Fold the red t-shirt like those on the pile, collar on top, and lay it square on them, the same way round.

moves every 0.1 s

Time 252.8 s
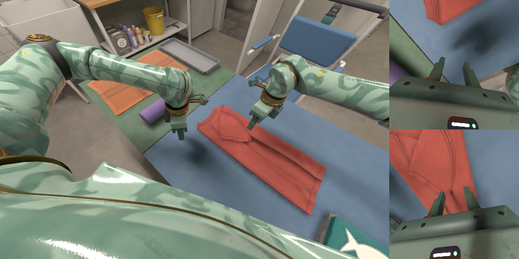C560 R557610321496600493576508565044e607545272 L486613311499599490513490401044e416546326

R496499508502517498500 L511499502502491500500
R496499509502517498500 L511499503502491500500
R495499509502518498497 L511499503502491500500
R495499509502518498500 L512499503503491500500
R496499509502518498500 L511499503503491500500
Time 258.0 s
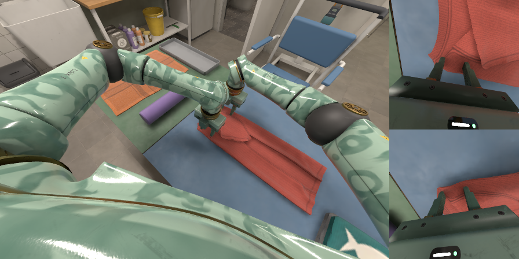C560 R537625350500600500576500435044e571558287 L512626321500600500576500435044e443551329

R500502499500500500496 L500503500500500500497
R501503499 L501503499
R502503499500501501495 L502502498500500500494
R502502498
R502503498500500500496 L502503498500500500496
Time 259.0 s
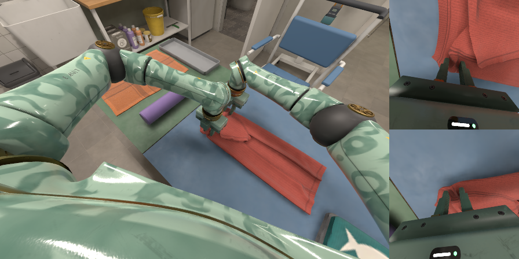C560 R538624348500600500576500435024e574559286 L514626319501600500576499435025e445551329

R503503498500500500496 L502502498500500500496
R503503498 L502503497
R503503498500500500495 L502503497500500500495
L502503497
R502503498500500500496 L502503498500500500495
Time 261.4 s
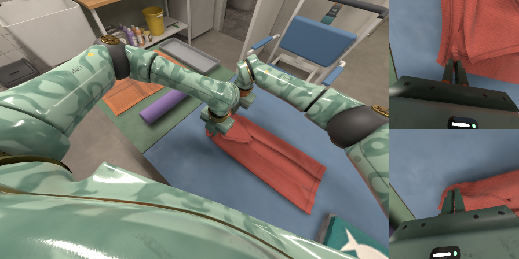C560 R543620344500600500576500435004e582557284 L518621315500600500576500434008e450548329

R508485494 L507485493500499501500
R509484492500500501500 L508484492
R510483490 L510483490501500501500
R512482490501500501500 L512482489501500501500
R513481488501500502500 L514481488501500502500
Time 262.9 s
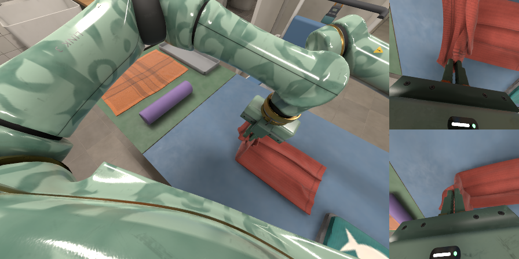C560 R565589325492599507576511435004e614542265 L540590296491599506576511435008e479522319

R515484487502500502500 L514485486502500502500e519491486
R515486487502500502500 L514486486502500502500
R514488487502500503500 L514488487502500502500
R513491488502500503500 L514491487502500502500
R513495488501500502500 L513495488502500502500
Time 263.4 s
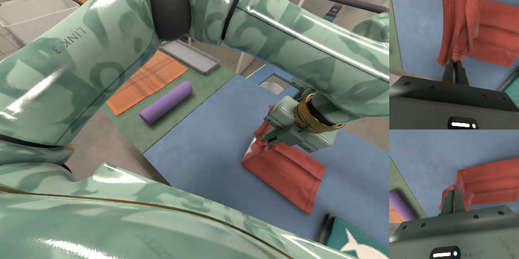C560 R573582318487599511575517436004e622540254 L549583289487599511575517436008e490516310

R513499489501500502500 L512499489502500502500
R512501490502501502500 L512501489501500502500
R510502490 L511502490501500501500e513506489
R509503491501500501500 L508503491501500501500e510511493
R505502495 L504502495e507509496
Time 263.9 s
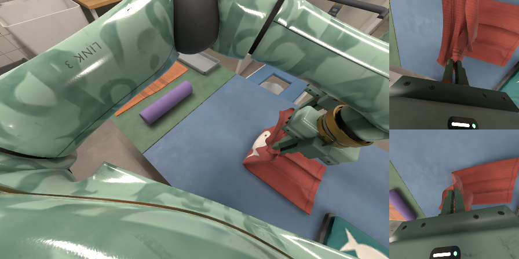C560 R579583313485598513574520436004e627542245 L555584283484598513574521436008e497519304

hold
L500500500
hold
hold
hold
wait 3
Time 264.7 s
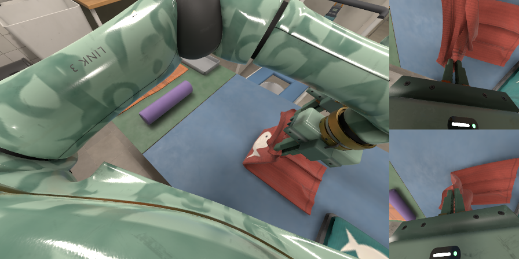C560 R580583312484598513574520436004e627542245 L555584283484598513574521436008e498519303

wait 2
R498500501 L498500500
R496500503 L496500502 B499498498
R493500505500499500500 L494500504500499500500 B499497495
R491499506501498500500 L493499505500498500500 B499495492
R488499509501498500500 L490499508500498500500 B498494490
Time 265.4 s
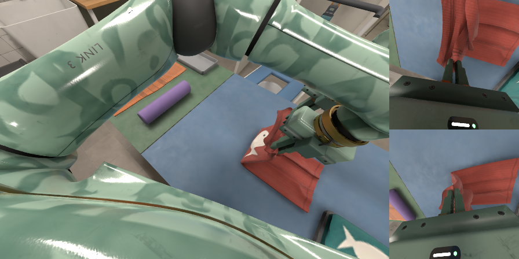C560 R577583314484598513575520437004e626542248 L553584285484598513575520437008e496519305

R485500512500498500500 L487499510500498501500 B497492489
R482500513500497500500 L485499510500497501500 B497491487
R480499514501497500500 L483500511500497500500 B497490484
R478499516501497501500 L481500513500496500500 B497489482
R476499517500496501500 L479499514500496500500 B496488481
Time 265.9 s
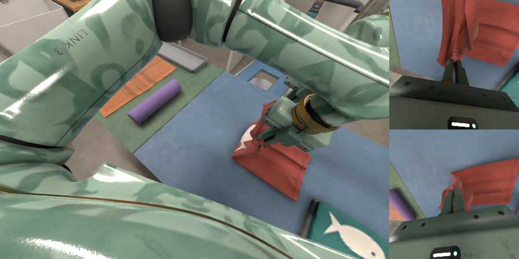C560 R567583322483598512578521441004e619542258 L545584291483598512579521442008e488517312

R473499518500496500500 L477499515500496501500 B495487480
R471499519501496500500 L476500515500496501500e478498514 B495486479
R470500519501496500500 L475499515500495500500e476501515 B495485478
R469500519501495500500 L474499515500495500500e475500514 B495485477
R468499519501495500500 L473500515500495501500e475498512 B495485477
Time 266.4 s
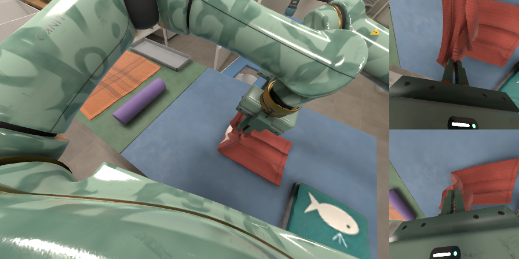C560 R551584332482598511583521448004e607541272 L531584300482598511583521448008e475516320

R466499518501496500500 L472500515500495501500e473496511 B495485477
R466499518500496500500 L472499514500495500500 B495484477
R467499517500495500500 L472499514500495500500 B495484476
R468499516501495500500 L472499513500496501500 B495485477
R468500514501496500500 L473499512500496501500 B495486478
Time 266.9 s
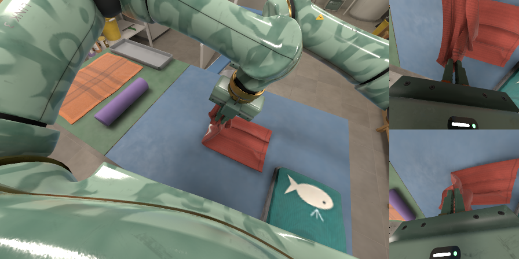C560 R533583342482598509588520456004e590540283 L516584308481598509587521456008e459514325

R468499514501496500500 L473500511500496500500 B496486479
R470499513501496501500 L475500510500496500500 B496487480
R473499512501497501500 L478499509500496501500e476502504 B496488481
R475499510501497500500 L479499508500496501500 B496489483
R477499508500497500500 L480500507500497500500 B497490484
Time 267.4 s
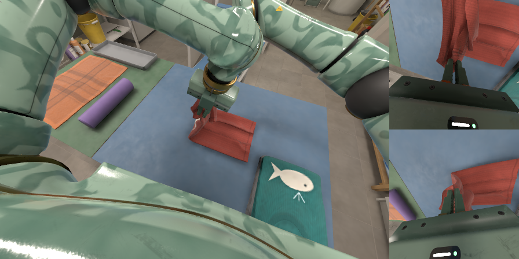C560 R517583349481598508590521462004e574538289 L503584313480598508590521463008e446514327

R479499507500497500500 L482499506500497500500 B497491486
R482500506501498500500 L485499505500497500500 B497492488
R486499505501498500500 L488499503 B498493491
R490499504 L491500502500499501500 B499495493
R493499503 L493500502500499501500 B499497495
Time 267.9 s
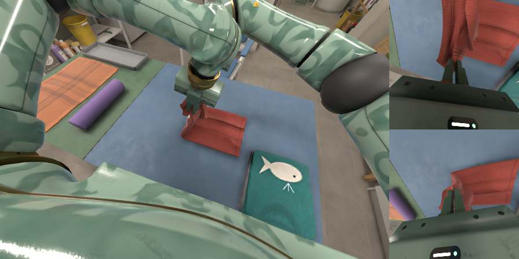C560 R508583352480598507592521466004e564537291 L496584316480598507592521466008e438514327

R495500501 L496500501500499500500
hold
hold
hold
hold
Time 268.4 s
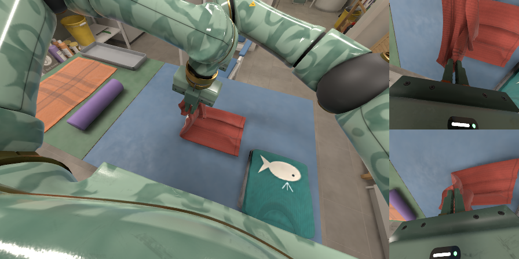C560 R507583352480598507592521466004e562537291 L495584316480598507592521467008e437514327

hold
hold
R504502498 L504502498500500501500
R508504496501500501500 L508504496
R511505495501500502500 L511505495501500502500
R512506495500500503500 L512506495
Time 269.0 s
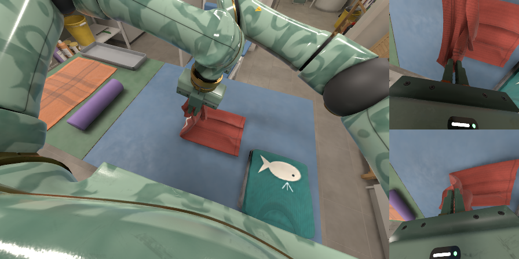C560 R510585351479597508592522467004e567538291 L498586315478597507592523467008e441514327

R513508494500500503500 L513508494501500502500
R514509494501500502500 L514509494501500502500
R515510494501500502500 L515510494501500502500
R515511493501500503500 L515511494501501502500
R515513493501500503500 L515512494501501503500
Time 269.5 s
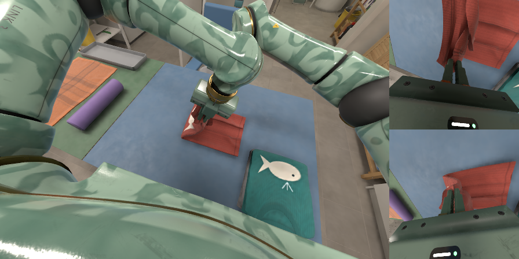C560 R518590348475596509590527467004e579544288 L505591312474596509590527467008e453516327

R515513494501500503500 L515513494501500503500
R514515494501500504500 L515515493501500503500
R514516494501500504500 L515516494502500503500
R514517494502500503500 L514517494502500503500e522514496
R514517494502500503500 L513517494501500503500
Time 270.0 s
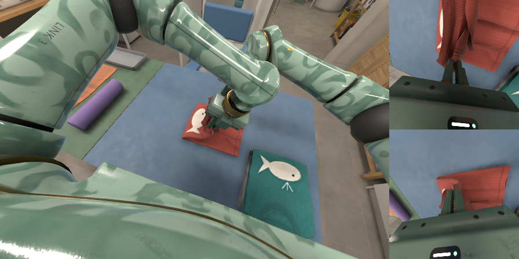C560 R526599345469594512588534468004e589552282 L513600309468594512588534468008e467521324

R513518494501500504500 L513517494501500503500
R513518495501500504500 L513518495501500503500
R512517495501500504500 L512517495501500503500
R510516495501500503500 L511516495502500503500
R510515496502500503500 L509515496502500503500
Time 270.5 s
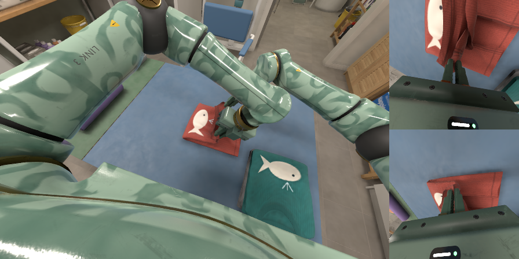C560 R533608342462592514586540468004e596560276 L520609307462591514586540469008e479528320

R509514496502500504500 L509514496501500503500
R508513496501500504500 L508513496501500503500
R507512497501500503500 L507512497501500503500
R505511498501500502500 L506510497501500502500
R504509498501500502500 L504509497501500502500
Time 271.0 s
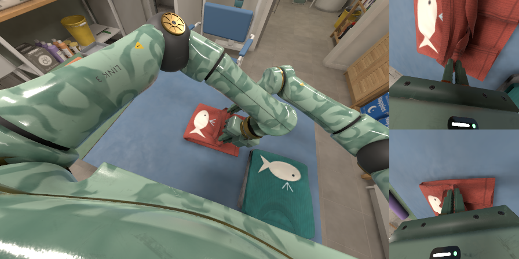C560 R537616341457589516583546470004e599566271 L525616305457589515583546470008e487534315

R503504498 L502505498
R501501499
hold
hold
hold
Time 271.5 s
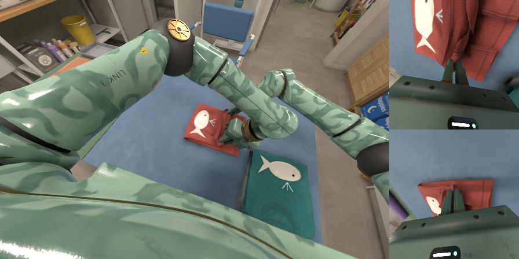C560 R538617341456588516583547470004e600567270 L525618305456588516583547470008e488535314

hold
hold
R501500499 L501500500
R503501498 L502501499
R504502498 L503502498
R504502499 L504503498
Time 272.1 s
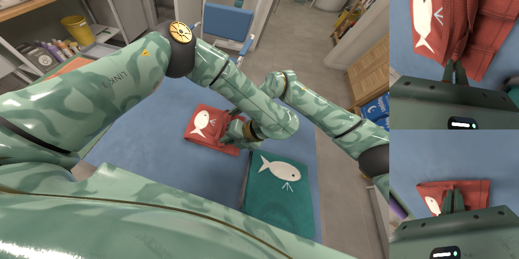C560 R539618340456588516583547470004e601567269 L526618304456588516583547470008e489536314

R504501499 L503502498
R504501498500500499511 L502501498500500499508
R503500498499500497500 L502500498499500497500
R503499499498500495507 L503499499498500494515
R503498499497500493500 L503498499498500493500
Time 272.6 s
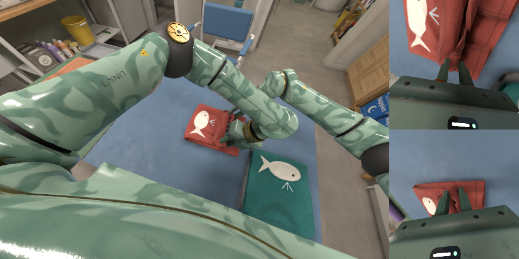C560 R541618340461591514585542469023e601566269 L528619304461591514585541469023e488536315

R503498499497500493507 L502498499498500493507e487503509
R502497498498500493500 L503498499498500493500
R502498498498500493507 L503499498497500493507
R503498498497500493500 L503498498497500493500
R503498499497500493507 L503498499498500493507
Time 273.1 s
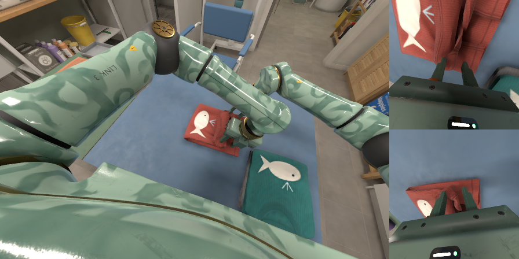C560 R543617339473596510590529467044e599561273 L530618303473596510590528467044e482538319

R502498499498500493500 L503498499498500493500
R502498498498500493500 L502498498498500494500
R502499499 L501499499498500496500
R501499500
hold
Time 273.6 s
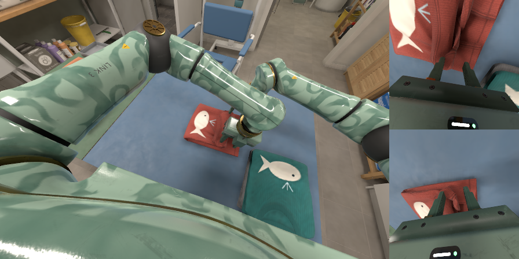C560 R544617339480598507592521467044e597558276 L531618303481598507592521466044e477539321

hold
hold
hold
hold
L500500499
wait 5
R497496498499500497497 L498496502500500498497
R495492497498500495495 L496493504499500496495
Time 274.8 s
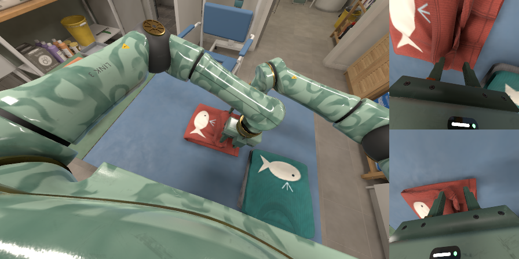C560 R544617339481598507592521466044e596557277 L531618303481598507592520466044e476538322

R493492497498500495500 L495492505498500495500
R493493498498500495497 L495492504498501495500
R493494499498500495500 L495494504498501495500
R493496501498500495495 L493496504498500495492
R491498502498500494500 L492499504498500494500
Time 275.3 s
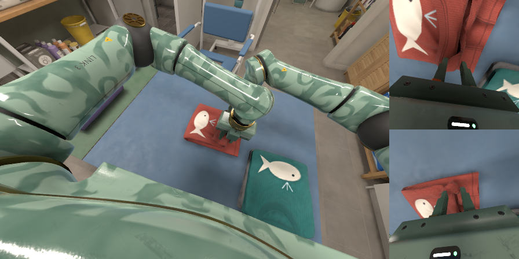C560 R540613338491600503593509466031e591553281 L527614306491600504593510465031e467538326

R490500503498500494494 L490500503498500494494
R488500503498500494500 L488500503498500495500
R488500504498500494495 L488500504498500494495
R487500505498500494500 L487501504498500494500
R486500505498500494494 L486501504498500494494
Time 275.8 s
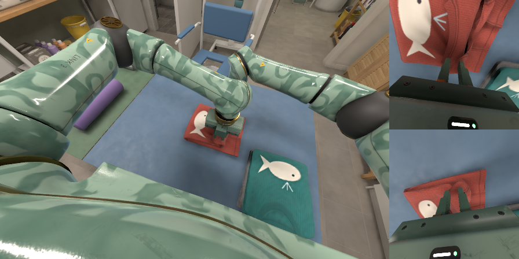C560 R534613340501600499594498466020e579550287 L522614308502600500594499465020e453541329

R487500504498500494500 L486501505498500494500
R488501504498500494495 L487501505498500494496
R489501504498500494500 L489502504498500495500
R491501503498500494500 L491502503498500495500
R493501502499500495500 L494502502498500495500
